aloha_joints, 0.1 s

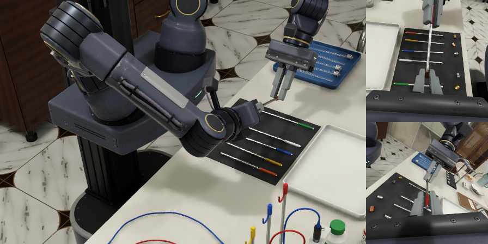R joints 33 33 24 99 39 68 -159, 459 -123 117, -1 94 -34, 80 21 56, 13. L joints 30 51 67 100 -38 50 -43, 459 -6 85, 0 -63 -78, -100 -1 0, 9. Torso joints 398. Camera 938 -1023 896, -47 62 -62, 82 57 -5
[0.516, 0.894, 1.168, 1.754, -0.662, 0.881, -0.751, 0.08, 0.577, 0.575, 0.427, 1.730, 0.681, 1.183, -2.771, 0.12, 0.398]

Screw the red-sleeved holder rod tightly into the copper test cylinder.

[0.517, 0.894, 1.169, 1.754, -0.662, 0.881, -0.752, 0.00, 0.575, 0.576, 0.427, 1.729, 0.681, 1.183, -2.769, 0.07, 0.398]
